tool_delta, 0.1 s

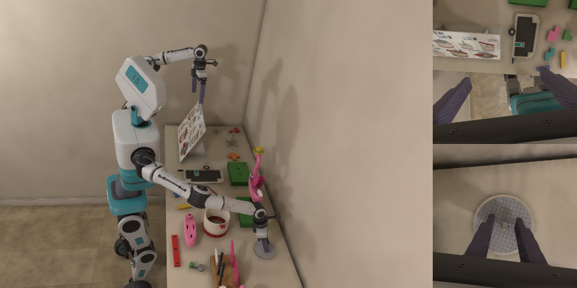R 397 1312 1021, 34 94 -4, -11 0 -99, 38. L -19 827 1652, 0 100 0, 34 0 -94, 128. Base. Camera 1343, 6 57 82, 99 -11 0

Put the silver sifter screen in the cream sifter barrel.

R498500506500500500500 L500500500
